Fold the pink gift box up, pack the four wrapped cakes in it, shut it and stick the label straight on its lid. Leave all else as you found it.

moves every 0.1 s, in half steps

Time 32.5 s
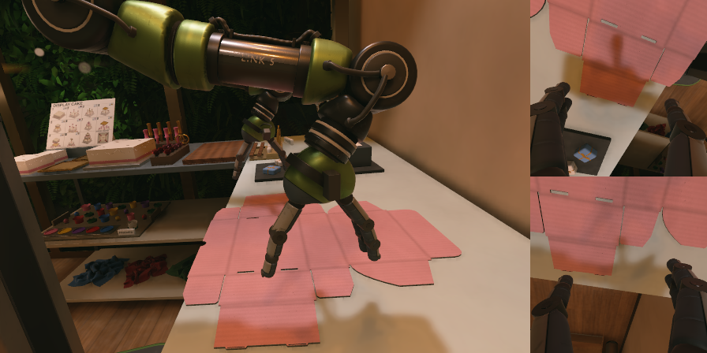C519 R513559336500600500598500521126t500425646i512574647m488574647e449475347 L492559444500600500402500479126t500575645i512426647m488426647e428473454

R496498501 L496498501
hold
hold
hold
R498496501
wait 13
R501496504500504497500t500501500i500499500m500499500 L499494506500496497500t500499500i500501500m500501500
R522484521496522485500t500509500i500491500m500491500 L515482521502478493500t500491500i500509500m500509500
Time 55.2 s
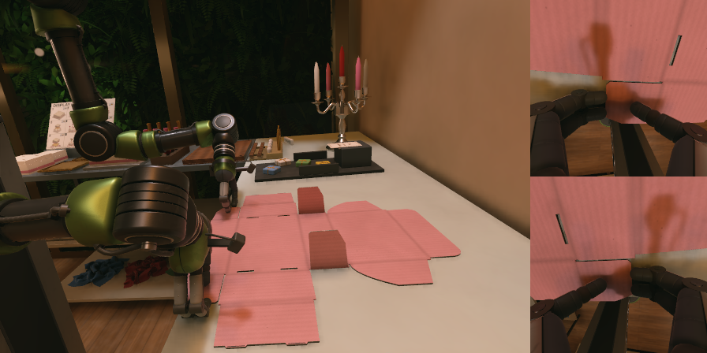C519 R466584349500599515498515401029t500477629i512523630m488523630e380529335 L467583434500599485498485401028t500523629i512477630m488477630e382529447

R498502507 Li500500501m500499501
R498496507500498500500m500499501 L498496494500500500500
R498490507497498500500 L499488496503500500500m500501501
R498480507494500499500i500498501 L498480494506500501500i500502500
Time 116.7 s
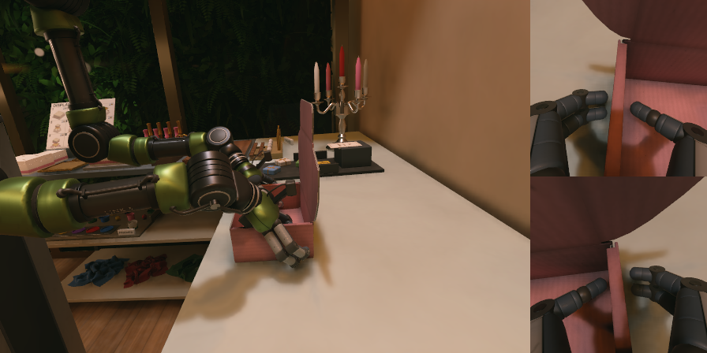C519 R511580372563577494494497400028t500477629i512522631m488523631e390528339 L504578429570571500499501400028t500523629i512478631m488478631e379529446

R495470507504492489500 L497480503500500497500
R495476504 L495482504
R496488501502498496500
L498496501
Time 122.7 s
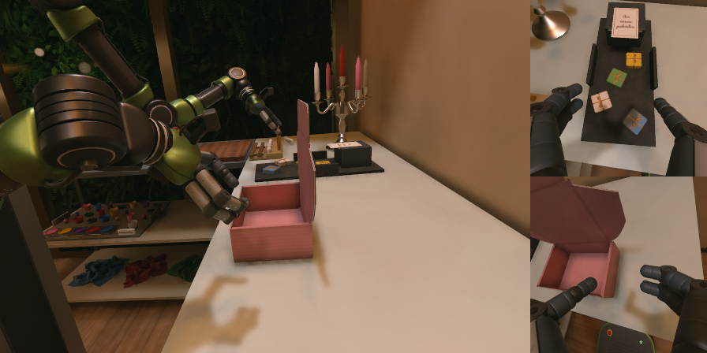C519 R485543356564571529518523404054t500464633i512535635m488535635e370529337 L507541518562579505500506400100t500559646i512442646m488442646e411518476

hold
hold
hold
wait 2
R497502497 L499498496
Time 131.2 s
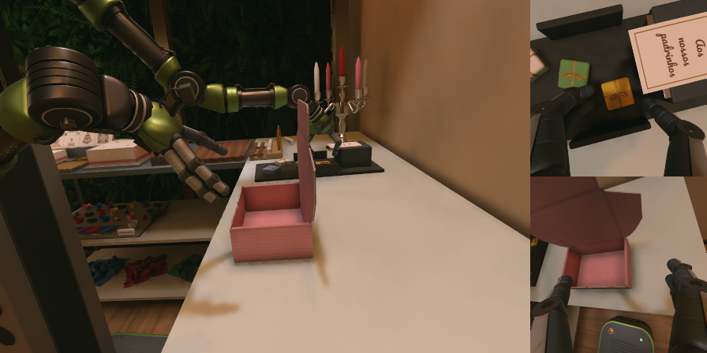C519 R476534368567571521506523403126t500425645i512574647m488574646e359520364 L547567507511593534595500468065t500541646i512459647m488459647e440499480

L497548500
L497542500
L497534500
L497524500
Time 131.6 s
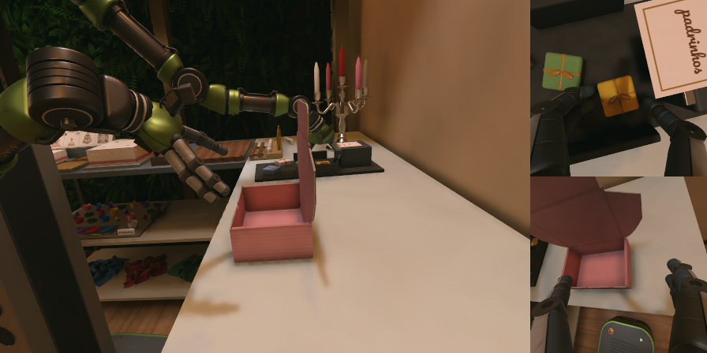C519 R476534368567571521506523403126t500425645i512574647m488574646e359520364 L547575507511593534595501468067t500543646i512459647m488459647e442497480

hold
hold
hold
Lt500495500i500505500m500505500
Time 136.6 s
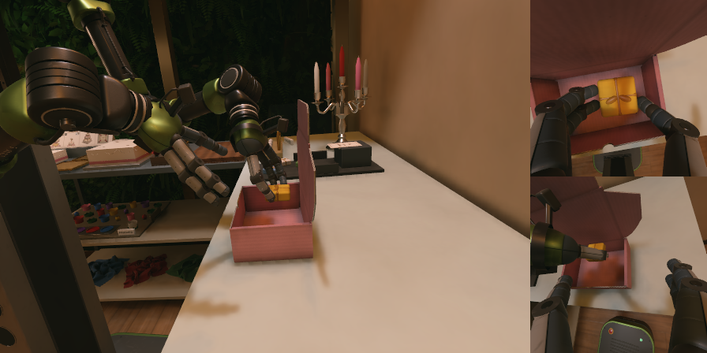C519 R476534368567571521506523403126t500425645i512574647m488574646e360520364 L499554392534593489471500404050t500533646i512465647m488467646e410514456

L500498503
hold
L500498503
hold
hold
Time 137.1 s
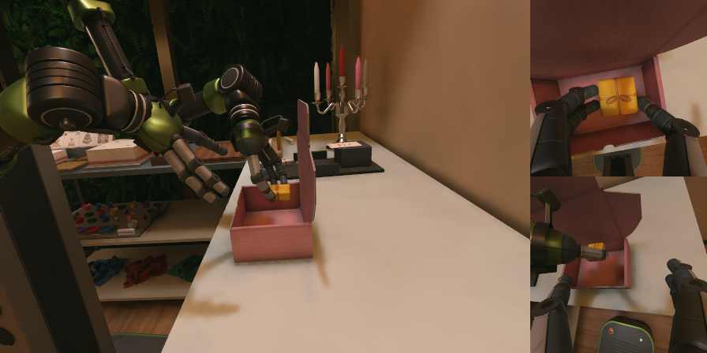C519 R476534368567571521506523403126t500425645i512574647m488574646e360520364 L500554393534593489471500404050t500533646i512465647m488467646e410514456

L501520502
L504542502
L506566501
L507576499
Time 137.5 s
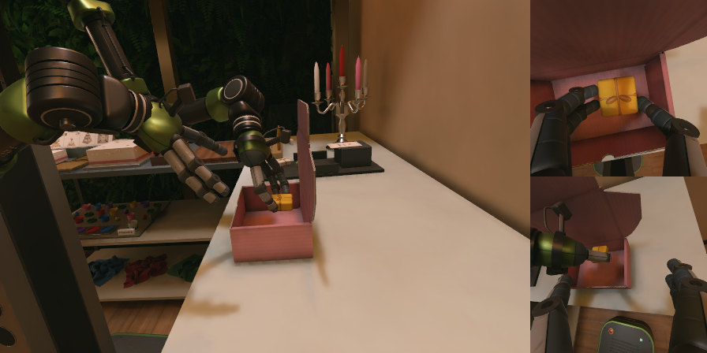C519 R476534368567571521506523403126t500425645i512574647m488574646e360520364 L501561392534593489471500404050t500533646i512465647m488467646e410514456

L506574501
L504566502
L501556502
L501548502
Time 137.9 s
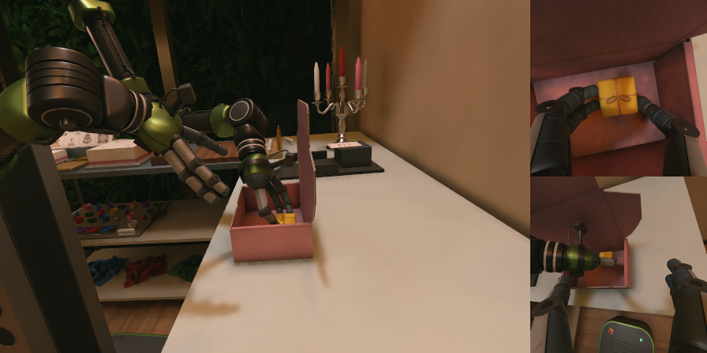C519 R476534368567571521506523403126t500425645i512574647m488574646e360520364 L502573392534593489471500404050t500533646i512465647m488467646e411514455

L501538502
L500530503t500496499i500507499m500501500
L498518501t500499500i500502500
Lt500501500i500499500m500499500
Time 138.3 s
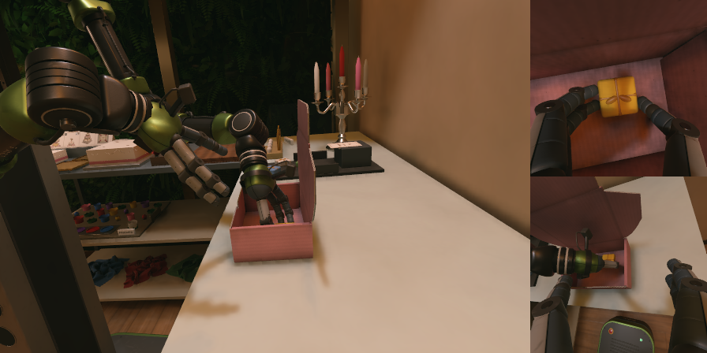C519 R476534368567571521506523403126t500425645i512574647m488574646e360520364 L502578393534593489472500404051t500534646i512464647m488467646e412514455

Lt500502500i500498500m500497500
Lt500503500i500497500m500495500
Lt500505500i500496500m500494500
Lt500507500i500495500m500492500
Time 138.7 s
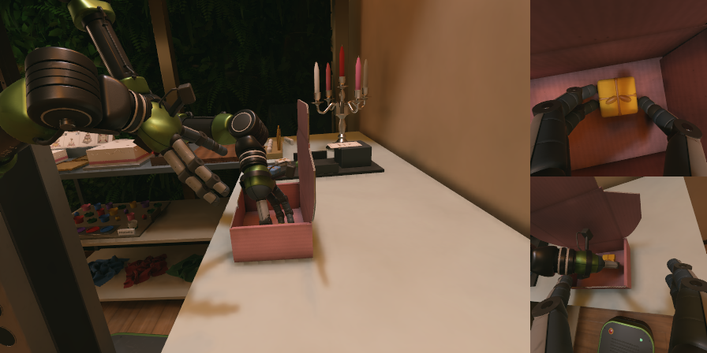C519 R476534368567571521506523403126t500425645i512574647m488574646e360520364 L502578393534593489471500404059t500538646i512461647m488463646e412514455

Li500497500m500492500
Li500499500
Lt500501500m500495501
hold
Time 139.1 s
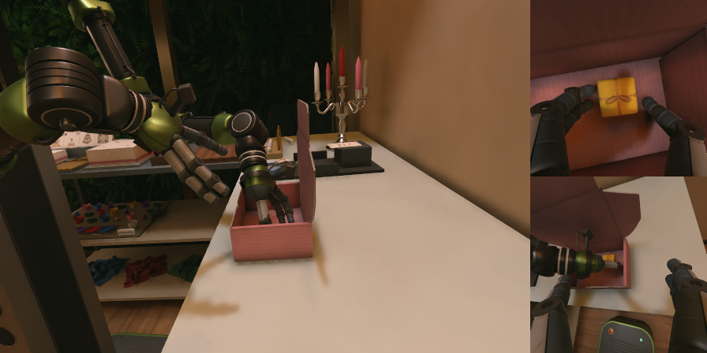C519 R476534368567571521506523403126t500425645i512574647m488574646e360520364 L502578393534593489471500404067t500542646i512459647m488456647e412514455

hold
R504500492500498500500t500505500i500495500m500495500 L498486501t500499500i500501500m500501500
R508502481500496500500t500509500i500491500m500490500 L498470501t500495500i500504500m500504500
R513506469500494500500t500512500i500489500m500488500 L498450501t500494499m500506499
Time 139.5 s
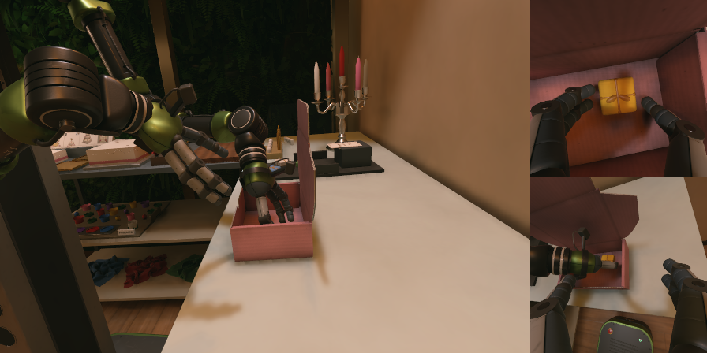C519 R477534366567571522508523403118t500431646i512567647m488567647e361520363 L502575393534593489471500404063t500540646i512461647m488457647e411514455

R517508460500492500500t500511500i500489500m500489500 L497434500i500504499
R520508452500490500500t500511500i500489500m500489500 L493414501t500503500i500499500m500502500
R522510448500488500500t500511500i500489500m500489500 L488400502i500497500m500499501
R524510447499490498500t500511500i500489500m500489500 L487406506500498500500m500499500
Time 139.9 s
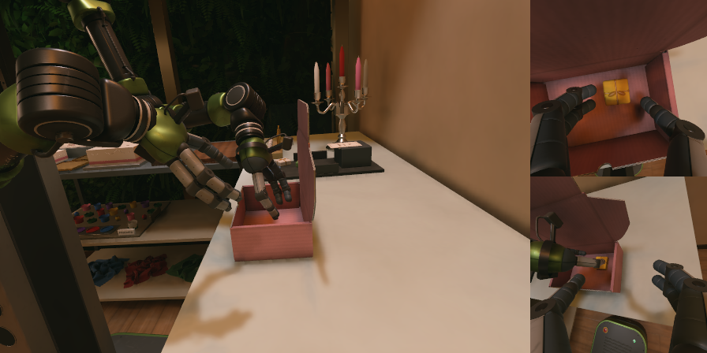C519 R481536358566571526514523404091t500445646i512554647m488553647e368520361 L501561393535593489471499404063t500540645i512461647m488460647e410514456

R522510451499490498500t500511500i500489500m500489500 L487422516501496502500t500503500m500499500
R517508458500492500500t500511500i500489500m500489500 L485446548501490502500
R512506467500492500500t500511500i500489500m500488500 L481462588500482500500i500498500m500499500
R508502481t500506500i500494500m500495500 L475474637500472500500
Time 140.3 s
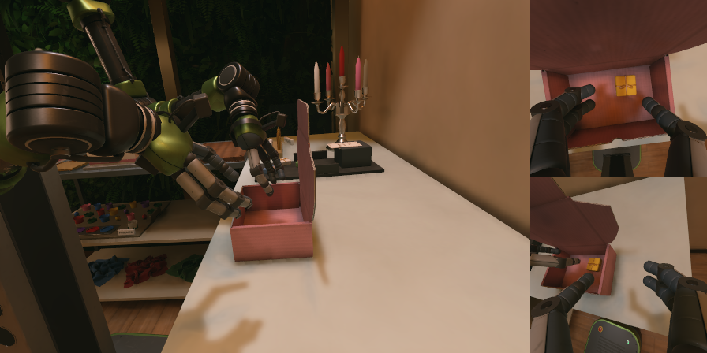C519 R484538351565570530519523405065t500458646i512541647m488540647e375520357 L498552401535593492478500402066t500542645i512459647m488459647e407516458

R502500493m500497500 L470480672500464500500i500499500m500499500
Rt500503500i500497500m500497500 L468484694502462499500
R498498501t500502500i500498500m500498500 L469488702502460499500t500501500m500499500
Rt500506499i500496499m500495499 L475492694503464500500
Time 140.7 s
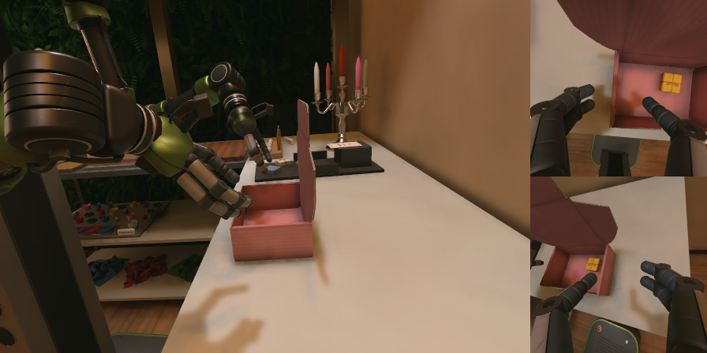C519 R484538351565570530519523405060t500461646i512538647m488538647e376519356 L493549433536593499499499400067t500543645i512459647m488459647e393519468

Rt500501500i500499500m500499500 L484496679503468500500
Rt500505499i500496499m500496499 L499500669503472500500
Rt500501500i500498500m500499500 L511502664503476500500
Rt500504500i500497500m500497500 L525502666506478501500
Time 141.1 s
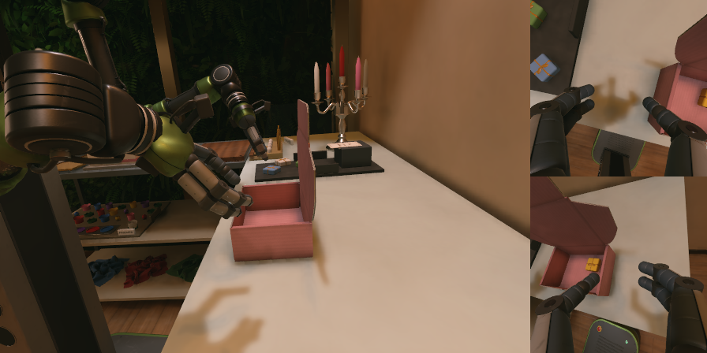C519 R485538351565570530519523405053t500465645i512535646m488535646e377519356 L493549462535593505515500401067t500543645i512459647m488459647e387520471

Rt500499500i500499500m500500501 L536502664507478502500
L545502665507480502500
Ri500501500m500501500 L549502664507480502500
L548502662507480502500
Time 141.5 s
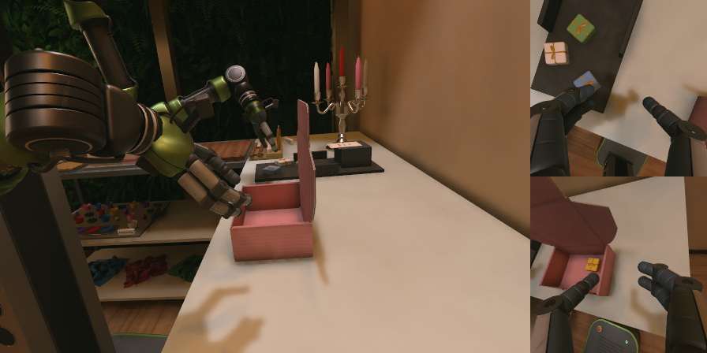C519 R485538351564570530519523405054t500464645i512535646m488535647e377519356 L501550489533594512527503404067t500543645i512459647m488458647e396519475

L544506661507480502500
L540520666506480501500
L536538667507480499500
L532554655506480501500
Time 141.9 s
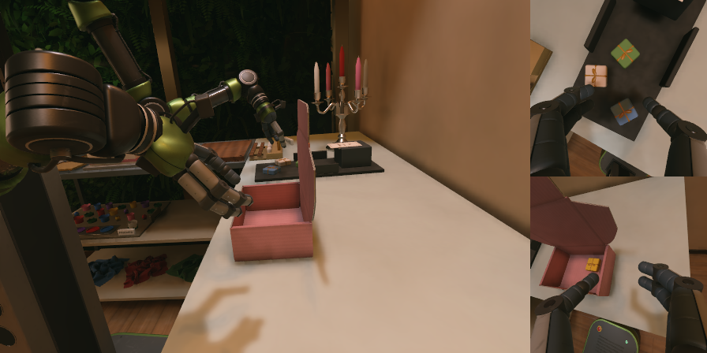C519 R485538351564570530519523405054t500464645i512535646m488535647e376519356 L508554517531593519537506407067t500543645i512459647m488458647e407516483

L527560633506482501500
L517544587
L507524543
hold
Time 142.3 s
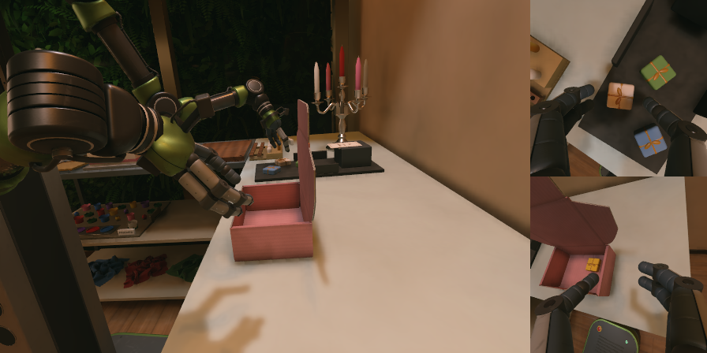C519 R485538351564570530519523405054t500464645i512535646m488535647e376519356 L510561532529593522543508410067t500543645i512459647m488458647e413513490

hold
hold
hold
hold
hold
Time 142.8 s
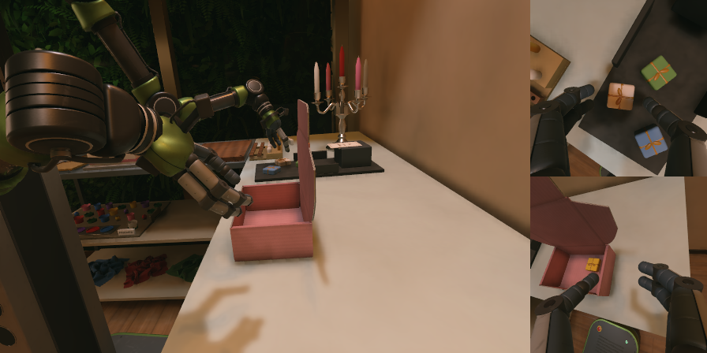C519 R485538351564570530519523405054t500464645i512535646m488535647e376519356 L510561532529593522543508410067t500543645i512459647m488458647e413513490

L499498498
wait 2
L497514497
L499530498
L497546497
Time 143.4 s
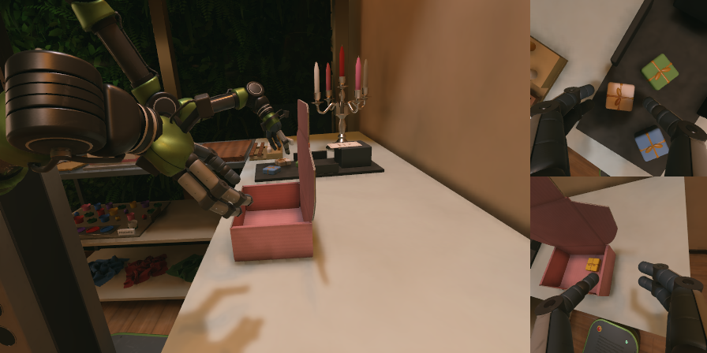C519 R485538351565570530519523405054t500464645i512535646m488535647e376519356 L511564531529593522543508410067t500543645i512459647m488458647e413513490

L497550500
L497550500
L497546500
L497538500
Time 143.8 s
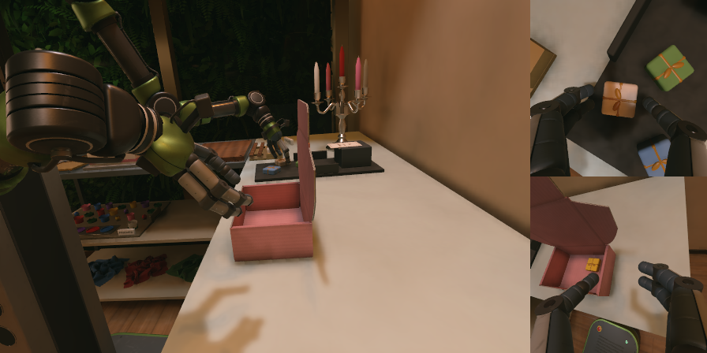C519 R485538351564570530519523405054t500464645i512535646m488535647e376519356 L510573531529593522543508410067t500543645i512459647m488458647e413513490

L497530500
L499518498
hold
hold
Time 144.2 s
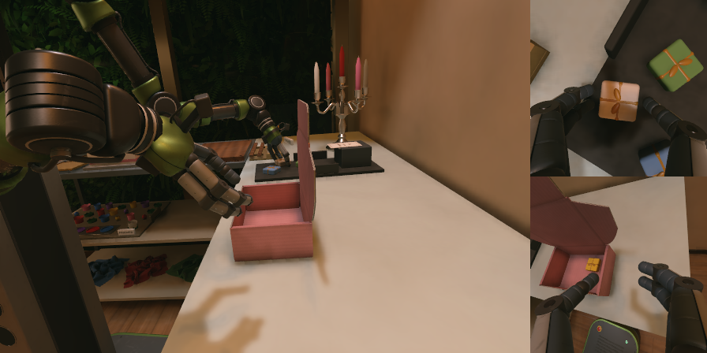C519 R485538351565570530519523405054t500464645i512535646m488535647e376519356 L510576531529593522543508410067t500543645i512459647m488458647e413513490

Lt500496500i500504500m500504500
Lt500495500i500505500m500505500
Lt500495500i500505500m500505500
Lt500495500i500505500m500505500
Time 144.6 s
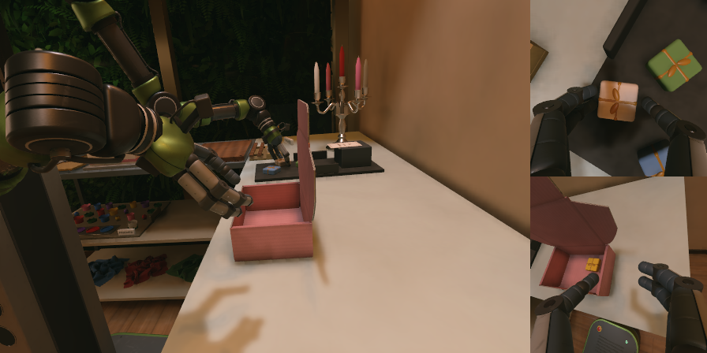C519 R485538351564570530519523405054t500464645i512535646m488535647e376519356 L511576531529593522543508410060t500540645i512463647m488463647e413512490

Lt500495500i500505500m500505500
Lt500495500i500505500m500505500
Lt500495500i500505500m500505500
Lt500495500i500505500m500505500
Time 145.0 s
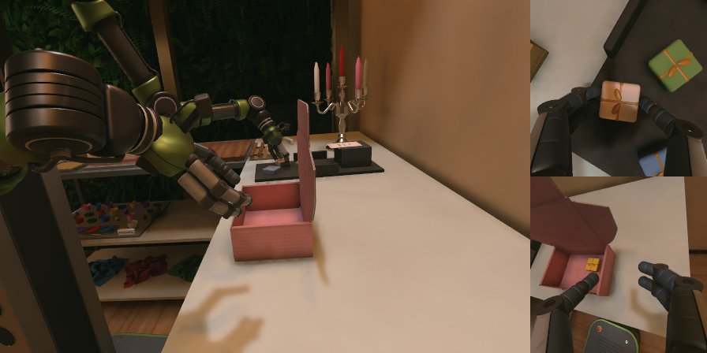C519 R485538351565570530519523405054t500464645i512535646m488535647e376519356 L511576531529593522543508410051t500537645i512468647m488468647e413512490

Lt500495500i500506500m500505500
Lt500500501i500506500m500505500
Lt500497500i500502500m500501500
Lt500494499i500503499m500503499
hold
Lt500493499i500504499m500504499
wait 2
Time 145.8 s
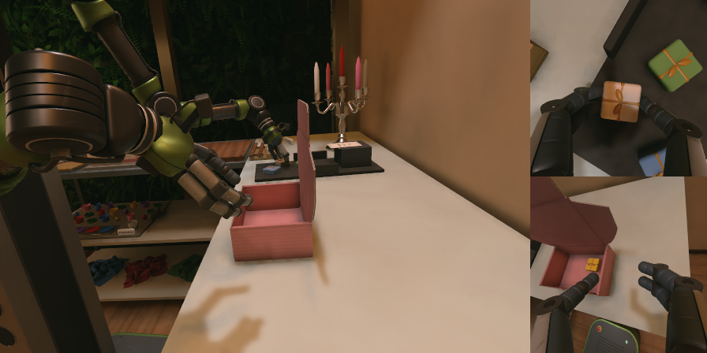C519 R485538351564570530519523405054t500464645i512535646m488535647e376519356 L511576531529593522543508410048t500536645i512471647m488471647e413513490

L496480501
L496460501
L498434501
L498420494
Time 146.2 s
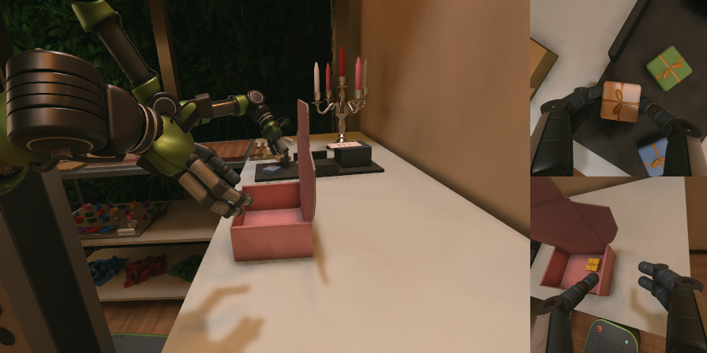C519 R485538351564570530519523405054t500464645i512535646m488535647e376519356 L510569531529593522543508410047t500535645i512471647m488471647e413513490

L494412474500504500500
L487412446500506500500
L476418398500512500500
L467426359500516500500
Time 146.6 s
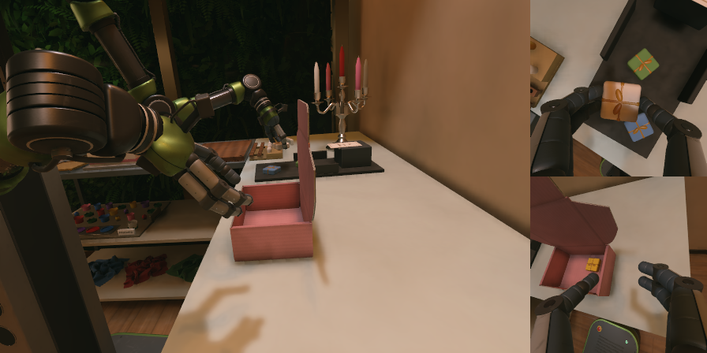C519 R485538351564570530519523405054t500464645i512535646m488535647e376519356 L508555521530593521539508408047t500535645i512471647m488471647e410514487

L459446337500518500500
L455468335500518500500
L451484333500518500500
L447492334498520501500
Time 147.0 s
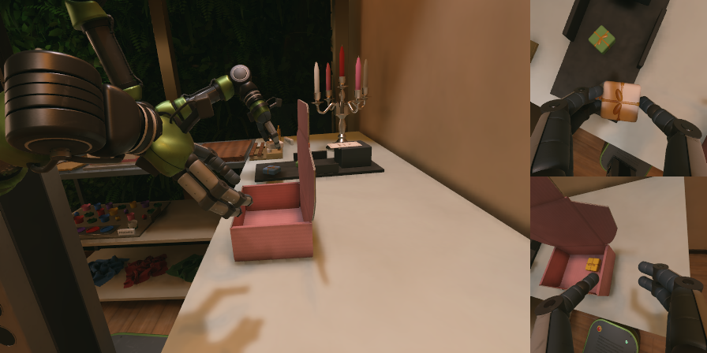C519 R485538351564570530519523405054t500464645i512535646m488535647e376519356 L501550493532593519530509405047t500535645i512471647m488471647e399518477

L445494333498520501500
L448496333497520500500
L454498333499520498500
L463498339499518498500
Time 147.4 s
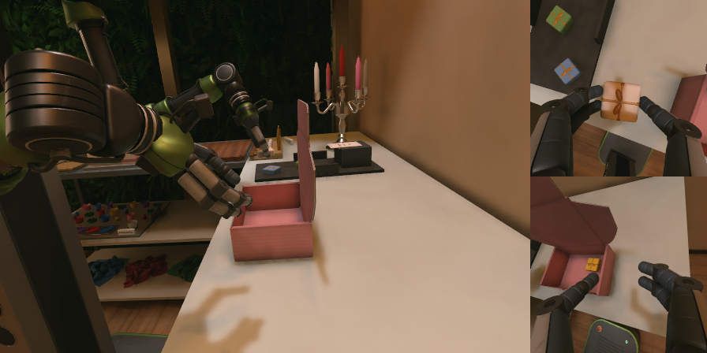C519 R485538351564570530519523405054t500464645i512535646m488535647e376519356 L493549465534593515519509402047t500535645i512471647m488471647e389520471

L478498344498518501500
L495500352498516501500
L514504354497514500500
L527510353497512500500
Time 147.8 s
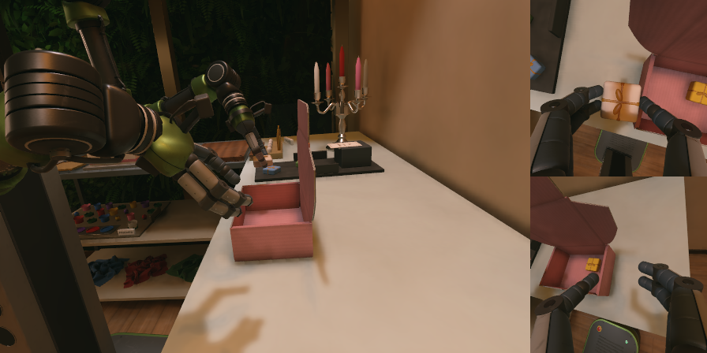C519 R485538351564570530519523405054t500464645i512535646m488535647e377519356 L493550439535593512510509401047t500535645i512471647m488471647e390520469

L537516356499512498500
L538520360499512498500
L534520381499510498500
L529516406497508500500
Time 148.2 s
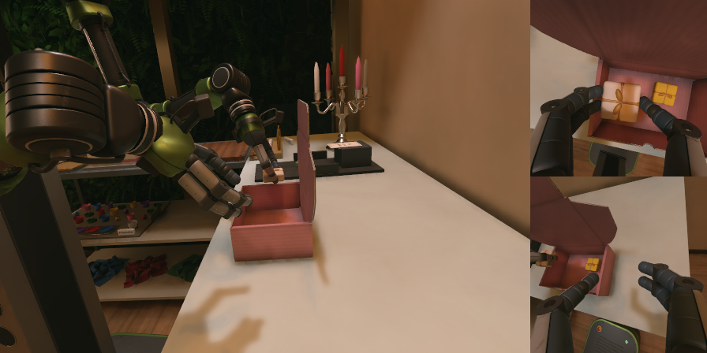C519 R485538350564570530519523405054t500464645i512535646m488535646e376519356 L500553417536593510504509400047t500535645i512471647m488471647e400518463

L520510442
L508504472
hold
hold
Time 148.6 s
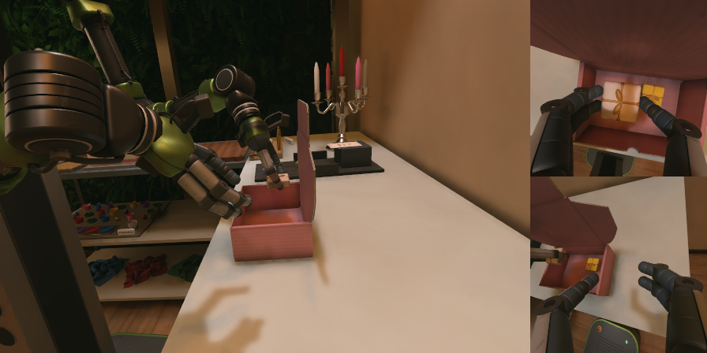C519 R485538350564570530519523405054t500464645i512535646m488535646e376519356 L502554411536593508503508400047t500535645i512471647m488471647e404517460

hold
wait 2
L498500504
hold
L498498504
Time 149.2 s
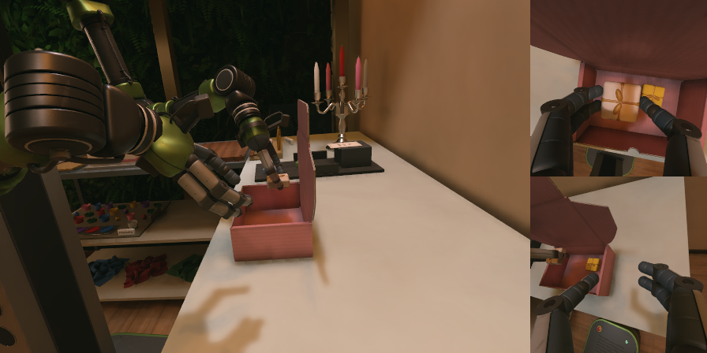C519 R485538350564570530519523405054t500464645i512535646m488535647e376519356 L502554412536593508502508400047t500535645i512471647m488471647e404517460

hold
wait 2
L500520503
L503542503
L505566506
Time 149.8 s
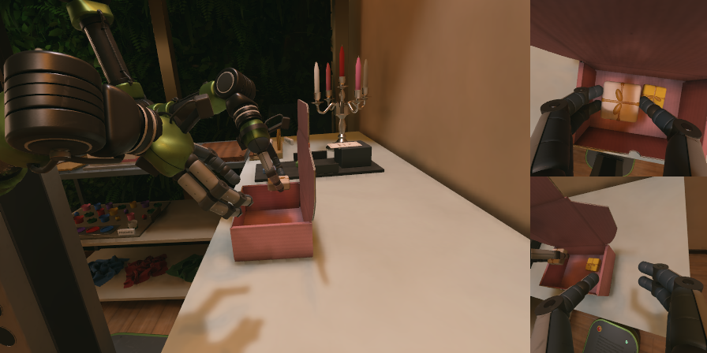C519 R485538350565570530519523405054t500464645i512535646m488535647e376519356 L502557412536593508502508400047t500535645i512471647m488471647e404517461

L505576506
L505576506
L503566503
L501556502
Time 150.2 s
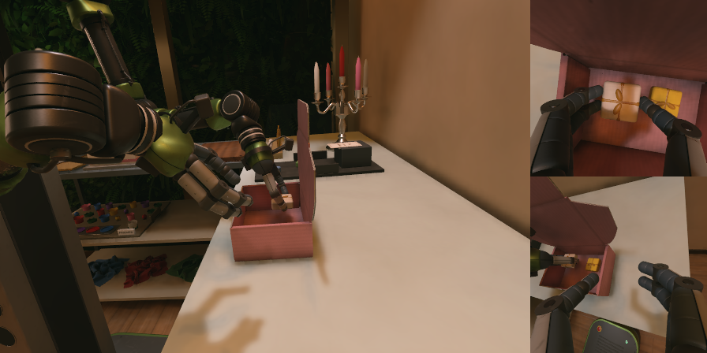C519 R485538351564570530519523405054t500464645i512535646m488535647e376519356 L503569413536593508503508400047t500535645i512471647m488471647e404517461

L501548502
L501538502
L500528500t500495499i500503499m500503499
L498516501t500498500i500501500m500501500
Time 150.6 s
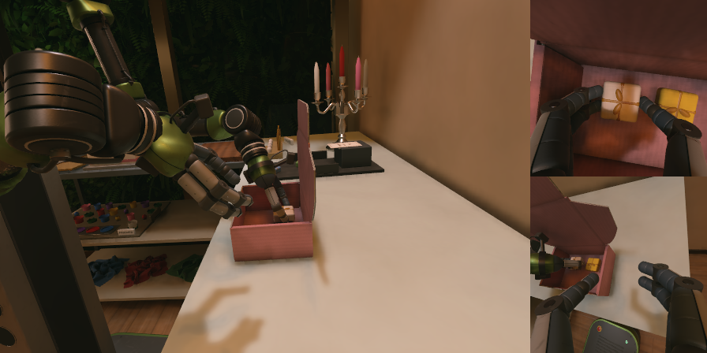C519 R485538351565570530519523405054t500464645i512535646m488535646e376519356 L504577413536593508502508400048t500535645i512471647m488471647e404517461

Lt500501500i500499500m500499500
Lt500503500i500498500m500498500
Lt500504500i500497500m500497500
Lt500504500i500496500m500496500
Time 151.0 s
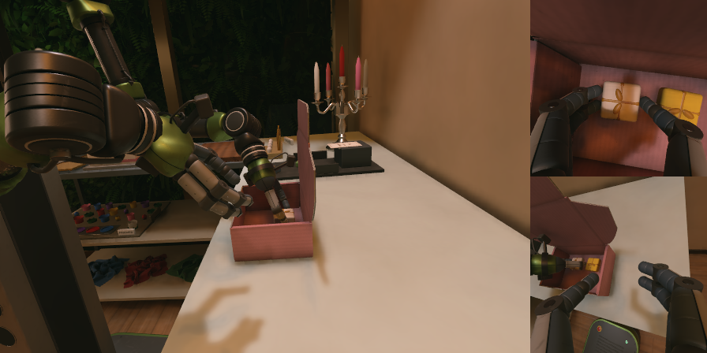C519 R485538351565570530519523405054t500464645i512535646m488535647e376519356 L504578413536593508502508400052t500538645i512469647m488468647e404517461

Li500493500m500493500
Lt500501500
Lt500499500
Lt500499500
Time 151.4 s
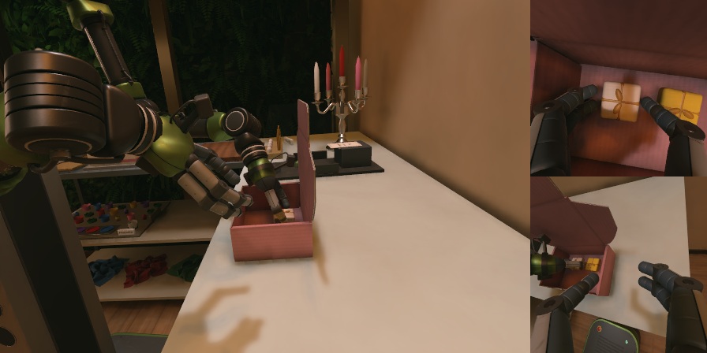C519 R485538351564570530519523405054t500464645i512535646m488535647e376519356 L504578413536593508502508400060t500540645i512462647m488462647e404517461

hold
hold
L498486501
L500472500
L498454501
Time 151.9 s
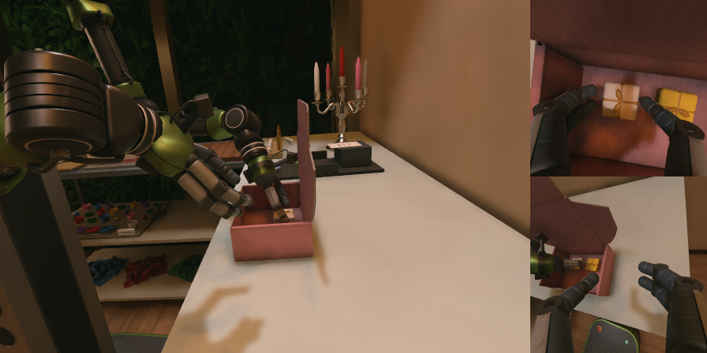C519 R485538351565570530519523405054t500464645i512535646m488535647e376519356 L504575413536593508502508400061t500540645i512462647m488462647e404517461

L497440500t500501500i500498500m500498500
L493422501
L490408500t500502500
L487406503
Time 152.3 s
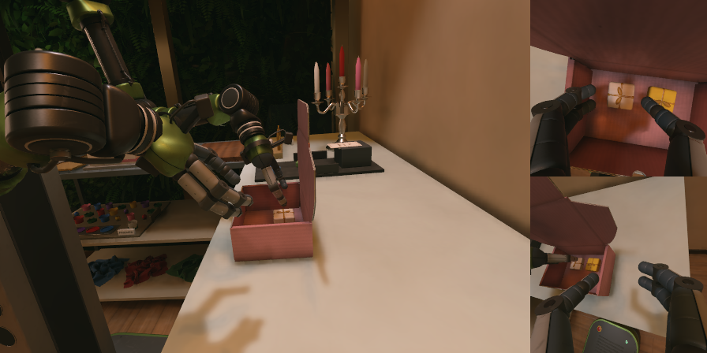C519 R485538351565570530519523405054t500464645i512535646m488535647e376519356 L503562412536593508502508400063t500541645i512460647m488460647e404517461

L483416511500498500500t500502500i500498500m500498500
L474434547501492502500
L464452589501484502500
L454466636500472500500t500501500
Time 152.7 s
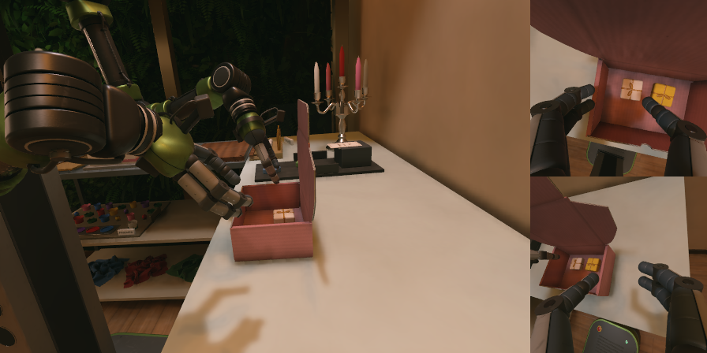C519 R485538350564570530519523405054t500464645i512535646m488535647e376519356 L499552421535593510508508401066t500542645i512459647m488459647e401518463

L452476666500464500500
L459486671500460500500
L474492661500458500500
L501498649498456501500
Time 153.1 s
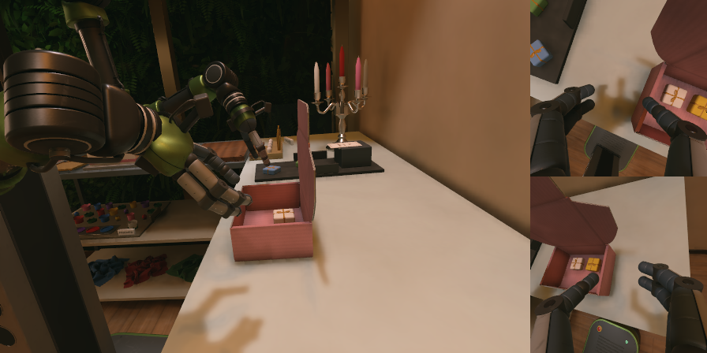C519 R484538351565570530519523405054t500464645i512535646m488535646e376519356 L492549449532593517530507405067t500543645i512459647m488459647e388520470

L528500645497452503500
L558502644494448502500
L578502646493446504500
L592502644490444503500
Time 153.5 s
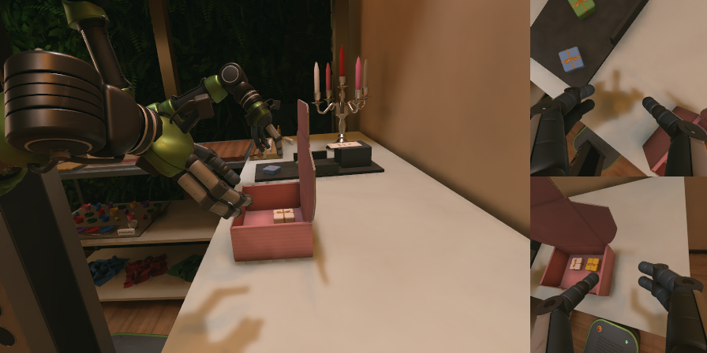C519 R485538350565570530519523405054t500464645i512535646m488535647e377519356 L502550473524595521556504417067t500543645i512459647m488459647e393519471

L598502645490444503500
L597502643490444503500
L591504643490446503500
L585520645491446502500
